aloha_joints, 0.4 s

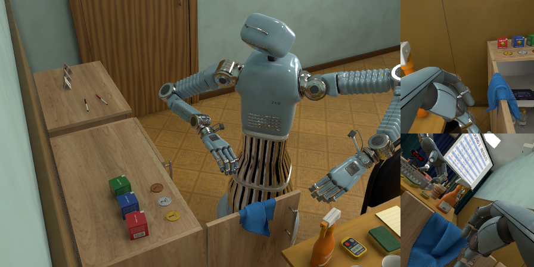R joints -2 62 -17 144 32 -24 19, 406 -82 836, 30 30 -91, 64 64 42, 52, tips 16 55 128, 24 123 127, 7 123 127, -11 124 123, -28 127 106. L joints 28 111 -41 114 -14 30 136, 455 263 887, -28 -44 -85, -88 47 5, 42, tips 16 -60 127, 25 -118 127, 7 -118 127, -11 -119 123, -27 -122 106. Torso joints 282. Camera 1497 188 1787, -77 -27 -57, -33 95 -1
[0.480, 1.933, -0.714, 1.993, -0.240, 0.519, 2.370, 0.39, 0.016, -0.060, 0.127, 0.025, -0.118, 0.127, 0.007, -0.118, 0.127, -0.011, -0.119, 0.123, -0.027, -0.122, 0.106, -0.034, 1.087, -0.296, 2.508, 0.563, -0.412, 0.327, 0.48, 0.016, 0.055, 0.128, 0.024, 0.123, 0.127, 0.007, 0.123, 0.127, -0.011, 0.124, 0.123, -0.028, 0.127, 0.106, 0.282]

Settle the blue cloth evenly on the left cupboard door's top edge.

done
